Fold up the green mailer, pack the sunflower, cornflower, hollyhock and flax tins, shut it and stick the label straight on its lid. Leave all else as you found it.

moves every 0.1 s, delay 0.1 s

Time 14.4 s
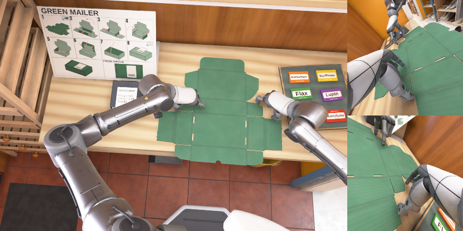C571 R587809359492599509436488576042t512510630i516591632m506547580r489543571e653757261 L513808361512599501401512491061t510502634i516395635m507453581r489456572e420735305

R501485505t501505495i500495495 L500486499500500500500e497490504
R499484522502501502500t502511492i500492492 L509487484499502503500t500501500
R498490537503503504500t502512494i500490494 L519493466498505506500
R497494544503504505500t502510496i501490496 L524498457497506507500
R497494545504505505500t501507499i500497499 L523499458496506507500
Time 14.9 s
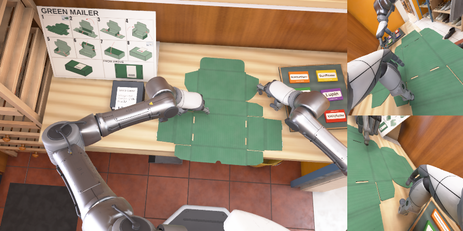C571 R587804370489599512439484577027t515521623i516581624m506547580r489543571e652755267 L517804352506600499400506495061t510502634i516395635m507453581r489456572e419732306

R497493545504505504500i501497500 L518505469497504505500
R498494542504504504500t499497503i500498500 L511511481498503503500
R498496526t499501502i502489497m500500498r500500498 L504514490
R499498508t499495499i500498500m501500500r500501500 L501512496
R500498499501501500500t500499498m500500501r500500501 L500506498
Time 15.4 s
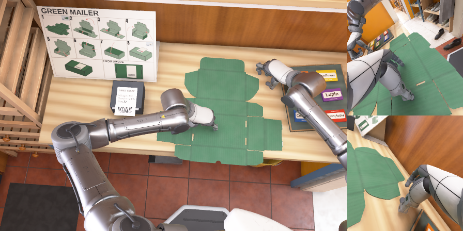C571 R585802390483597517444477580019t515524624i518572622m507547579r489543571e643753281 L523809340499600494400499501061t510502634i516395635m507453581r489456572e423736307

Rt500500498m500500501r500500501
Rt500503499i500499500 Lt500501499
Rt501511498i502491497m500500497r500500498
R499502501t500502500i500501500m500500499r500500499 L500503499
R498513503497500498500t500501501m500500501r500500501 L500505499
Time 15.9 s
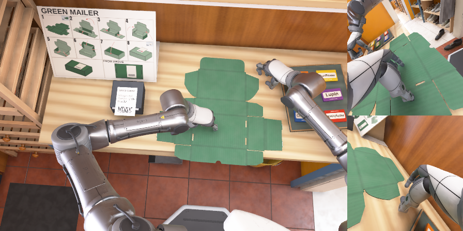C571 R585802390483597518445476580014t516528621i519569622m507547579r489544571e642754280 L524809340500600495400500501062t510503633i516396635m507453581r489456572e423736306

R498525505494500495500m500500502r500500501 L500507499500500502500
R498526504495500495500t500499500 L499509499i501499500
R498519502497500497500 L499510499
R500510500 Lt500499501
hold
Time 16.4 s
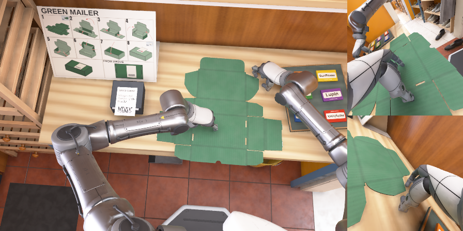C571 R585812391489599511444485581018t516527621i517575624m507547580r489543571e637754285 L524809340500600495400500501062t510503633i516396635m507453581r489456572e424737306

Li501498500
Rt500499502 L499511499t500498500
hold
R498502500 Li501497500
R495502500
R489502500t500499502
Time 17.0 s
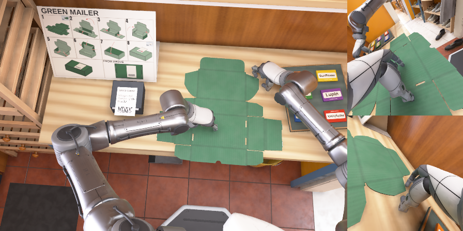C571 R584812391489599510444485581018t516527622i517575624m507547580r489543571e636753286 L524809340500600495400500500062t510503633i516396636m507453581r489456572e424737306

R487502500 Lt500498501
R491502500
R494503499 Li500496499
Li500497499
R496504498t500502501 Lt500493501i500503501m500500499r500500499
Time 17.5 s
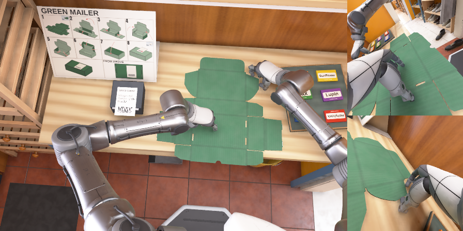C571 R581811392489599511444485581021t515524623i517575624m507547580r489543571e634754287 L524809340501600495400501500062t510503634i516397636m507453581r489456572e424737306

Rt501503501 Lt500487501i500509501m500500496r500500497
R496502498 Lt500484501i500512501
R496499498t501504501 Lt501481501i501515501m500500496r500500497
R496496498t501504500 Lt501483501m500500497r500500497
R496492498502500502500 Lt500488501i500510501m500500497r500500497
R493485499504500504500t501505498 Lt500493501i500507501m500500497r500500497
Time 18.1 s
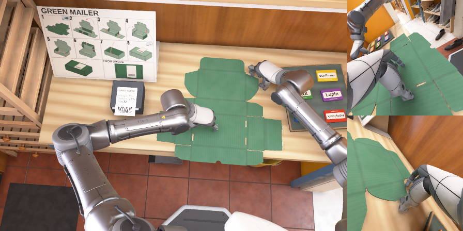C571 R581811392489599510443485581021t515524624i517575624m507547580r489543571e634754287 L524809340500600495400500501058t510500634i517399636m507453575r489456568e424737307

R488481499506501505500t501506498 Lt500496501i500504501m500500497r500500497
R484481499505501504500 Lt499498500i500502500m500500497r500499497
R485484500t500499500 Lt499499500i500501500m500500499r500499499
R490490501501500501500 Lt499501500i500501500m500500501r500499501
Li500500501m500500503r500500503
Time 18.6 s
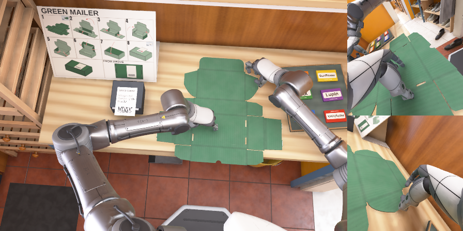C571 R575802392484597517445476580016t516529622i517575624m507547580r489544571e635756284 L524809340500600495400500501057t511498634i516398636m507453571r489455563e424737307

Lt499502500i500499500m500500504r500501503
Rt500499500 Lm500500504r500501503
R502497500 Lt499500500i500501500
R513484499 Lt499498500i500503500m500500499r500499500
R523473498 Lt499500500i500502500
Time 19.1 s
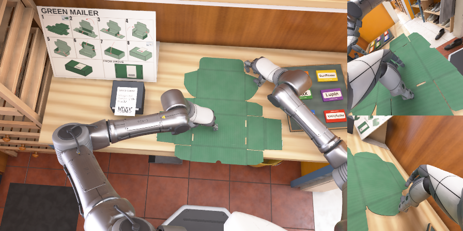C571 R574801392483597518445476580018t516527622i517575624m507547580r489544571e635756285 L524809340500600495400500501057t511498635i516398636m507453576r489456567e424737307

R519479498 Li500501500m500500499r500500499
Lt499501499i500500501
R501499500 Li500499500m500500501r500501501
Lt499502500m500500502
Lr500500502
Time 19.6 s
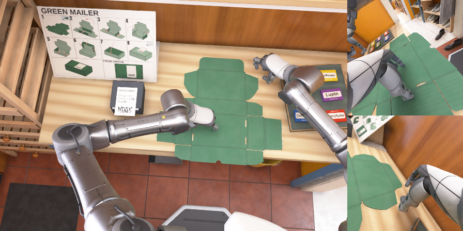C571 R581793391483597518445476580018t516527622i517575624m507547580r489544571e641752284 L524809340500600495400500501057t511499634i516398636m507453575r489456567e424737307

Li500499500m500500502
R504511501 Lr500500502
R511529501500499500500 Lm500500501
R511538501498499498500 Lm500500501
R504533501494500495500
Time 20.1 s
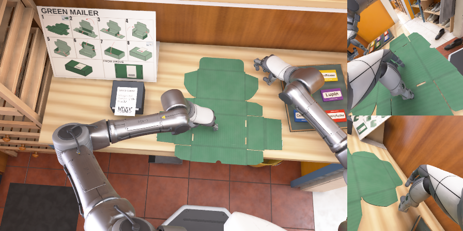C571 R583799392483597518444476580018t516527622i517575624m507547580r489544571e641753283 L524809340500600495400500501057t510498635i516398636m507453578r489456569e424737307

R498524502492500494500
R496519501494500495500 Lt499501499i500499500
R498512501497500497500 Lm500500499r500500499
hold
hold
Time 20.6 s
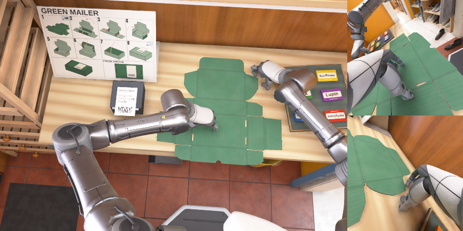C571 R584812392490599508443488581018t516527622i517575624m507547580r489543571e635752288 L524809340500600495400500501057t511499634i516398636m507453578r489456569e424737307

Lt499502500
Li500499500
R498502500 Lm500500501
R496502500 Lr500500501
R492502500 Lt499503500i500498500
R488502500t500499501
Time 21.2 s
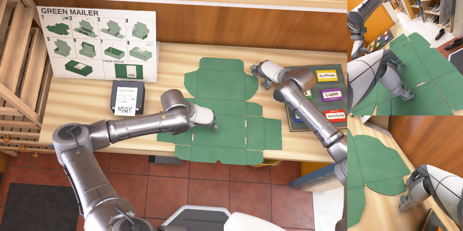C571 R583812392491599507443489581018t516527622i517575624m507547580r489543571e634753288 L524809340500600495400500501057t510499634i516398636m507453578r489456569e424737307

R488502500
Lt499502499
Rt500501501 Lt499498500i500502500m500500499r500500499
Rt500502501 Lt500496500i501504500m500500497r500500497
Lt500497500i501503500
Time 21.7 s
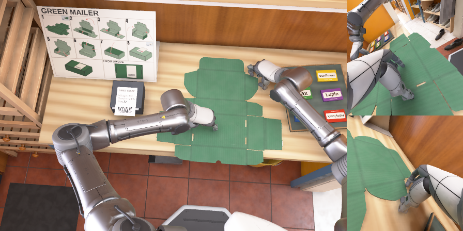C571 R581812393491599507442489581020t515524622i517575624m507547580r489543571e633753289 L524809340500600495400500501057t510499634i516399636m507453578r489456569e424737307

R496501498t501503501 Lt499499500i500501500m500500497r500500497
R496500498 Lt499500500i500500501
R496497499t501504501 Li500499500m500500501r500499500
R496494498501501502500 Lt499501500r500500502
R494488498504501504500t501505500 Lm500500502
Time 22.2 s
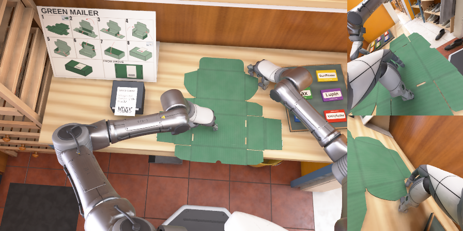C571 R580811392491599507442489581021t515524623i517575624m507547580r489543571e633753289 L524809340500600495400500501057t510499634i516399636m507453575r489456566e424737307

R490482498507500505500t501506499 Li500498500m500500502r500501502
R486480499507500505500t501507498
R482482500505501505500 Lt500502500r500500501
R487487500503501503500t500500499 Lm500500501r500500501
Rt500497500
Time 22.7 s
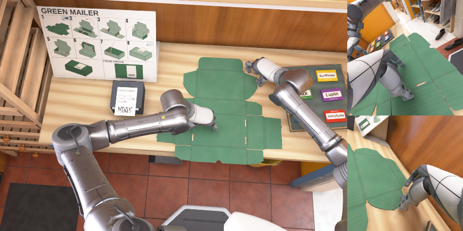C571 R575803393484597517444477580015t516529623i517575624m507547580r489543571e634755285 L524809340500600495400500501057t510499634i515398636m507453577r489457568e424737307

R499499500 Lr500500501
hold
Lm500500501
R507492499
R520477499
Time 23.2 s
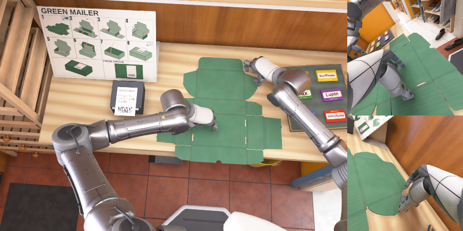C571 R574801392483597518445476580018t516527623i517575624m507547580r489543571e634756285 L524809340500600495400500501057t510499634i515398636m507453579r489456570e424737307

R523474499
R513486499
hold
hold
R506517501500499500500
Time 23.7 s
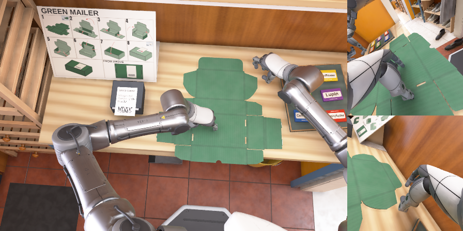C571 R580793392483597518445476580018t516527623i517575624m507547580r489543571e641752284 L524809340500600495400500501057t510499634i515399636m507453579r489456570e424737307

R512534501
R509537501498499498500
R502531501497499497500
R498523501497500498500
R498516500
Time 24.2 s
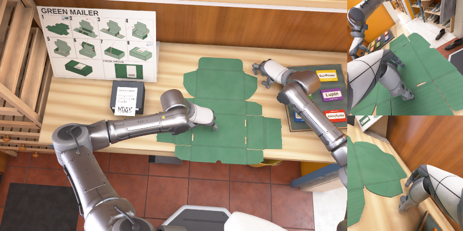C571 R584809392485598514442480579018t516527623i517575624m507547580r489544571e638753285 L524809340500600495400500501057t510499634i516399636m507453579r489456570e424737307

R499507500
R500503500500500499500
Rt500499500
hold
R499502500
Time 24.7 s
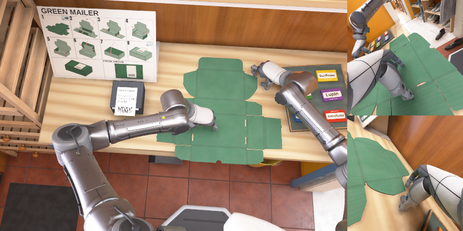C571 R583811392486598514443481580018t516527622i517575624m507547580r489544571e636754286 L524809340500600495400500501057t510499634i515399636m507453579r489456570e424737307

R497501500t500499501
R494501500
R490501500t500499501
R487501500t500499501
R490501500
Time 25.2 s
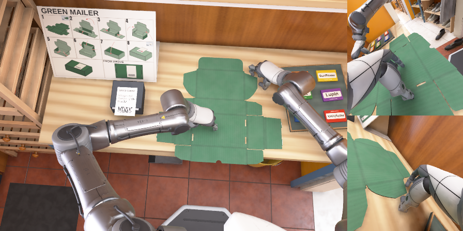C571 R580811393486598514443481580019t516526622i517575624m507547580r489544571e634755286 L524809340500600495400500501057t510499634i515399636m507453579r489456570e424737307

Rt500500501
Rt500502501
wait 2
R496501499t501503501
R496499499
R496496499t501504500
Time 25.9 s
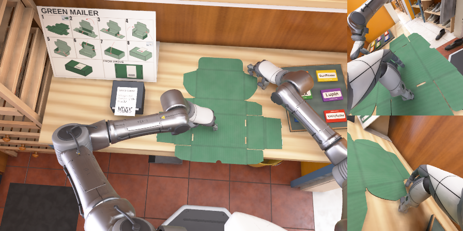C571 R580811393486598514442481579021t515524623i517575624m507547580r489544571e634754287 L524809340500600495400500501057t510500634i515399636m507453579r489456570e424737307

R495492498501500501500
R492486499502501502500t501506499
R488482499503501503500t501507498
R483481499
R484484500501500501500t500501499
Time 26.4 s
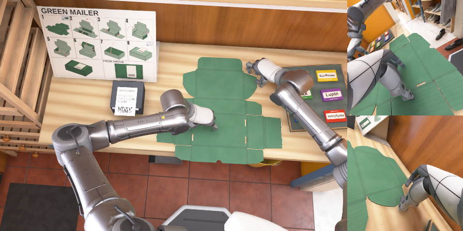C571 R576805393484597517443477579016t516529623i517575624m507547580r489544571e635755286 L524809340500600495400500500058t510500634i515399636m507453579r489456570e424737306

R490491501501500501500t500498500
Rt500497500
R500500500
hold
R502497500
R514484499
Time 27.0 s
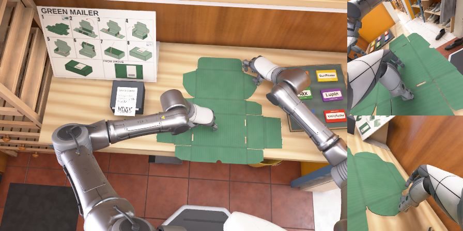C571 R573801393483597518443476579018t516527622i517575624m507547580r489544571e633755286 L524809340500600495400500500057t510499634i515399636m507453579r489456570e424737307

R524473499
R519479499
hold
hold
hold
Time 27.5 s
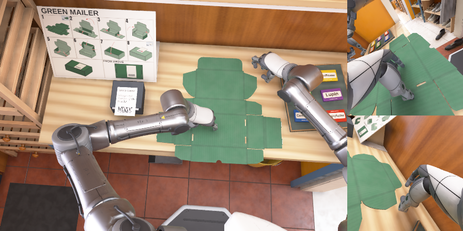C571 R580793393483597518443476579018t516527622i517575624m507547580r489544571e640751285 L524809340500600495400500500058t510500634i515399636m507453579r489456570e424737306

R508519500
R514537501499499500500
R509539501496499497500 L498513498
R501530502494500495500
R497522501494500495500
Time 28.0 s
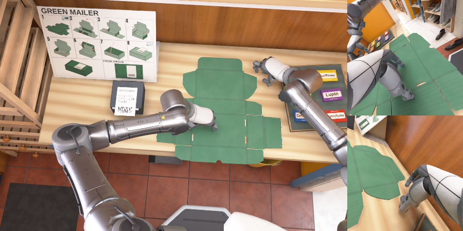C571 R583805393484598515442479579018t516527622i517575624m507547580r489544571e638752285 L524809340500600495400500500058t510500634i515399636m507453579r489456570e424737306

R498516501496500497500
R499509500498500498500
hold
hold
R499502500t499496502i499502500
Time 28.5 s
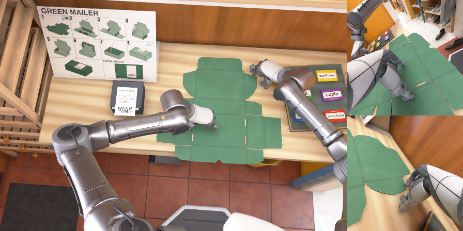C571 R583812393489599508441487580017t516528621i517575624m507547580r489544571e634752289 L524809340500600495400500501058t510500634i515399636m507453579r489456570e424737307

R498502501t498492502i499506500
R497501501t498489502i499507500
R498502500499500500500t498489501
R498502500t498490501i500502500
R498501500t498491501
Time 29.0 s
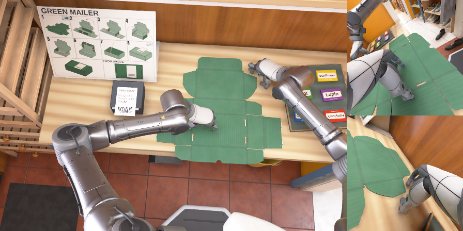C571 R582812394490599508441488580027t515521622i516582624m507547580r489544571e633752290 L524809340500600495400500500057t510500634i515399636m507453579r489456570e424737307

R498501500500501499500
R499501500
R499501500500500500500
Rt500498501
hold
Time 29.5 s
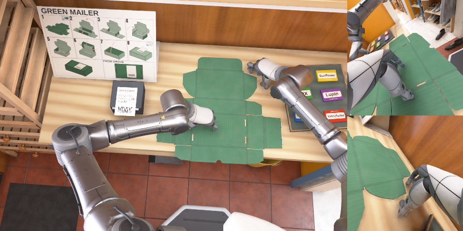C571 R581811394491599507441489580033t514515622i517582624m507547580r489544571e633751291 L524809340500600495400500500057t510500634i515399636m507453579r489456570e424737307

Rt500500501
Rt500501501
R498502499
R495503500t500502501
R490503500t500502500
R487503500t501503500
R490502500
Rt501504501
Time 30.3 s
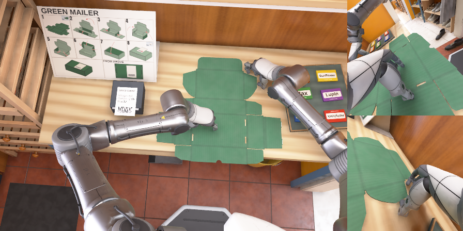C571 R578811394491599507441489580032t514516622i517582624m507547580r489544571e631752291 L524809340500600495400500500058t510500634i515399636m507453579r489456570e424737307

Rt501505500
Rt501506500
R496503499t501507500
R495504499t501508500
R495506499
R494506499t502509500
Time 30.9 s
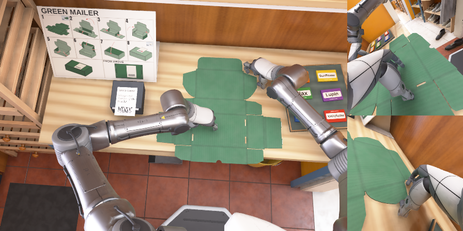C571 R578811394491599507441489580032t514516622i517582624m507547580r489544571e630752292 L524809340500600495400500500058t510500634i515399636m507453579r489456570e424737306

R493506499
Rt502510500
Rt502511500
hold
Rt502512501
R493505499
R493503499t502513501
R494501499t502513500
R494500499
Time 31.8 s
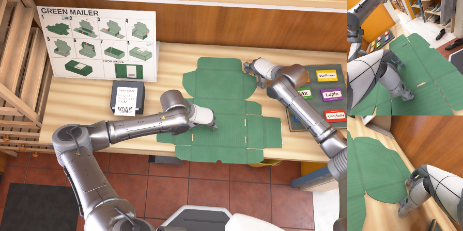C571 R578811394492599507441490580031t514518623i517582624m507547580r489544571e630752292 L524809340500600495400500500058t510500634i515400636m507453579r489456570e424737306

R495498499t502512499
R495495499t502511498
R495493499t502509498
R494492499
R494493499t501507498
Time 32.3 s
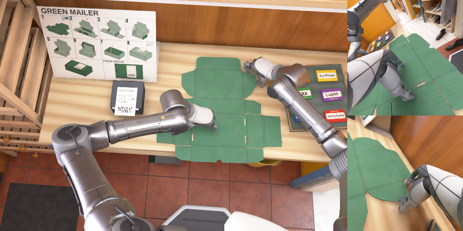C571 R578810394491599507441489580026t515522623i517582624m507547580r489544571e631752291 L524809340501600495400501500058t510501634i515400636m507453579r489456570e424737306

R494495500t501506498
Rt501506497
Rt501505497
R496499499
Rt501505498
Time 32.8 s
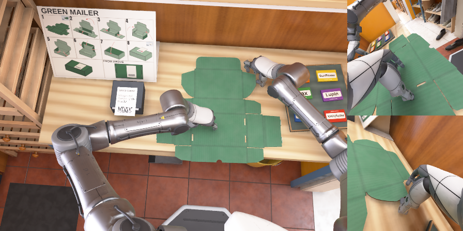C571 R577808395491599507441489580027t515522622i517582624m507547580r489544571e631751292 L524809340501600495400501500058t510501634i514400636m507453579r489456570e424737306

hold
R495498499t501504499
R494494499
R491488500t501504500
R489486500
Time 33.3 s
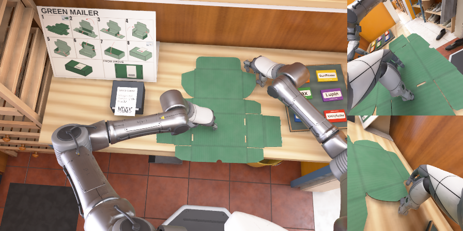C571 R577807394491599507441489580028t515521621i517582624m507547580r489544571e632751292 L524809340501600495400501500058t510501634i514400636m507453579r489456570e424737306

R487486500t501504500
R486488500
R486490500
R490495500
R495499500t501503500
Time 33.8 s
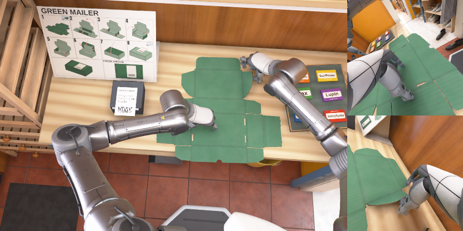C571 R572800395491599507441489580028t515521622i517582624m507547580r489544571e630750293 L524809340501600495400501500058t510501634i514400636m507453579r489456570e424737306

hold
hold
R507499496506493501500t500504501i500497500
R516499493511485502500i500496500
R520505493512481504500t501504501i501495500
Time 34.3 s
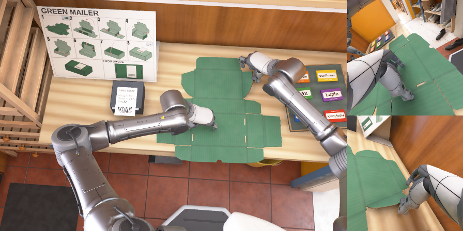C571 R571800394490599510438486577025t515523622i517582624m507547580r489544571e632750292 L524809340500600495400500500058t510500634i514399636m507453579r489456570e424737306

R518511494511480506500t500499500i500498500
R514516495511479504500t500506498i501494498m500500499r500500499
R509517496510479502500t500501500i500499500m499500500r500499500
R501516496509478500500t500504499i500497499m500500499r500500499
R496513495507479499500t500508499i501492498m500500497r500501497
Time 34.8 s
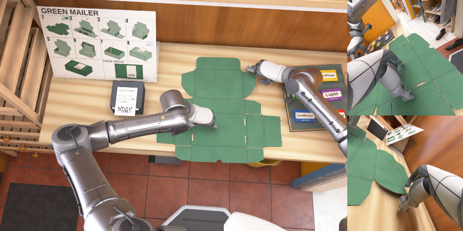C571 R579806392479594525416469545017t516528621i517575623m507547580r489543571e640746290 L524809340500600495400500500058t510501634i514399636m507453579r489456570e424737306

R496508497504487499500t500499500i500500501m501500500r500501500
Rm500500501r500500501
R500500500500499500500
hold
hold
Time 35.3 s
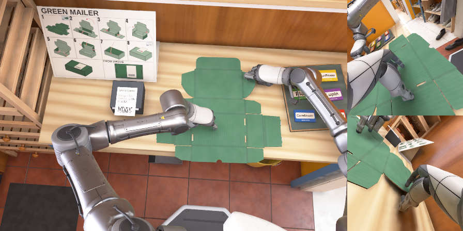C571 R577809391475593527409468525017t516527622i517575624m507547580r489544571e636747293 L524809340500600495400500500058t510501634i514399636m507453579r489456570e424737306

R489500499503494497500
R480501497506488495500
R484500498505491496500
hold
hold
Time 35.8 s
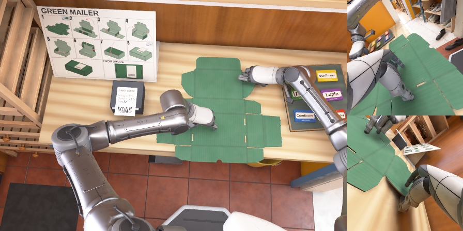C571 R572810390476592530405471513018t516526622i517575624m507547580r489544571e633747295 L524809340500600495400500500058t510501634i514399636m507453579r489456570e424737306

hold
R493495499503497495500i500496500
R487490498505495489500i501494500
R486488499505495487500
R488490500503497488500t500500501i501494499e500487510
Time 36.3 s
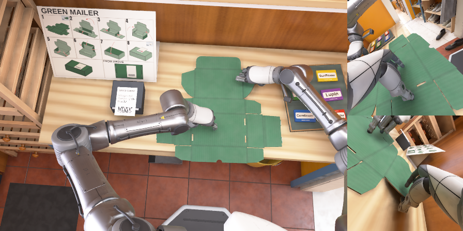C571 R569808390482593533403479508018t516526622i518572624m507547580r489544571e634745296 L524809340500600495400500500058t510501634i514399636m507453579r489456570e424737306

R493494500501500491500t500500501i500494500e499489508
R498496501500501494500t500501500
R501498501500501495500i500495500
R502498501500501496500i501494500
R502498501500502496500
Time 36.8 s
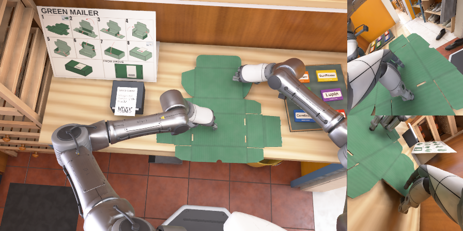C571 R567805390497594535400495506015t515524623i518564624m507547580r489544571e634740299 L524809340500600495400500500058t510501634i514399636m507453579r489456570e424737306

R501498500500502497500i501494500
R500499500500501498500i500494499
Rt500503499i500498499
R499500500t501507498i501496497m500500499r500500499
Rt501511497i502494495m500500496r500500497
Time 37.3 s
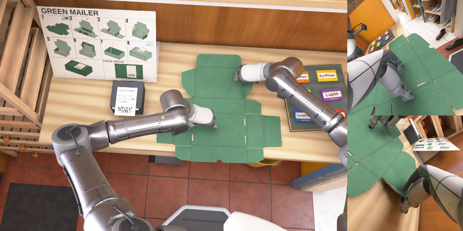C571 R568804390502594535400499508012t515524623i519557624m507547580r489544571e634740299 L524809340500600495400500500058t510501634i514399636m507453579r489456570e424737306

R499500499t501513497i502492495
R498497498t501510498i501494497m500500497r500500497 L499513497500501502500
R498485493t500510498i500495499m500500497r500500497 L498513496504501502500
R499472487t500509498i500495499m500500497r500500497 L498513495508501502500
R499467480t500509498i501494498m500500497r500500497 L498513495509501502500
